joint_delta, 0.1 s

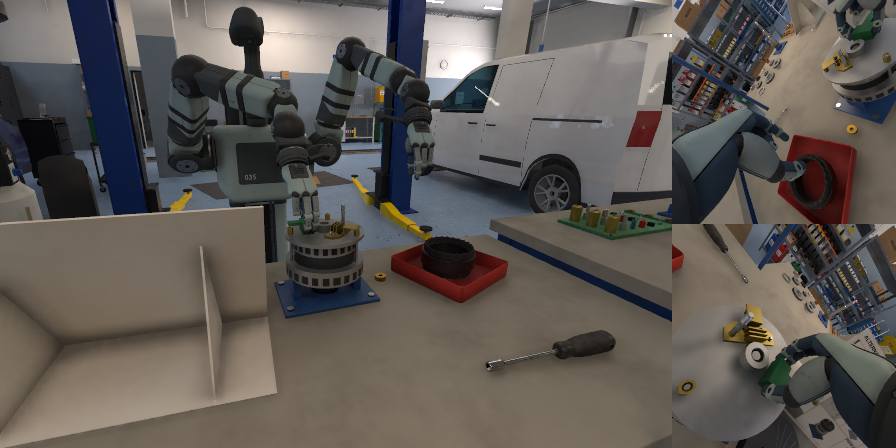R joints 135 -6 54 82 54 -12 0, 562 39 166, 1 0 -100, 100 1 1, 34, tips 12 15 104, 20 62 105, 5 62 105, -8 36 47. L joints 170 11 -22 107 -20 -29 -25, 499 310 240, 0 -2 -100, -97 25 -1, 22, tips 12 -15 105, 12 -63 105, 5 -36 62, -8 -34 55. Torso joints 622. Base. Camera 1184 -105 384, -90 29 -33, 31 95 1

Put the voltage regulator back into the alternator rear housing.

R498501499501499502501485t503533488i498483496m501482494r500500500 L500500500500500500500499t500500500i500500500m500499499r500500499 B500500500
